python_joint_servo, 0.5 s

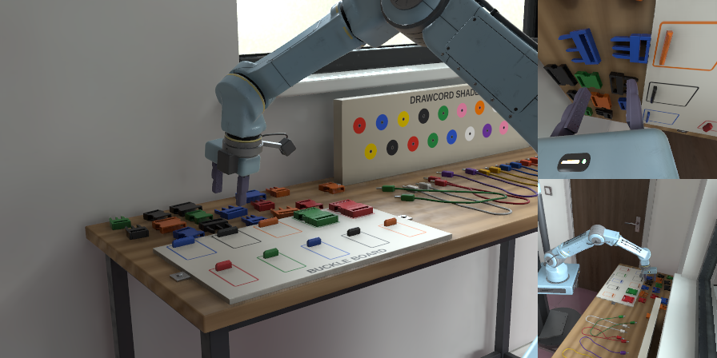R joints 24 50 29 76 -48 59 -84, 706 -109 857, 19 -7 -98, -97 15 -20, 55. Torso joints 429. Base. Camera -1 738 1160, 58 -78 -24, -80 -60 -3
arm.servo_j([0.425, 0.875, 0.503, 1.323, -0.846, 1.026, -1.467])
arm.gripper.move(0.055)
torso.move(0.429)
base.move(0.000, 0.000, 0.000)

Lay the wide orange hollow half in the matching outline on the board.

arm.servo_j([0.351, 0.988, 0.554, 1.152, -1.062, 0.943, -2.114])
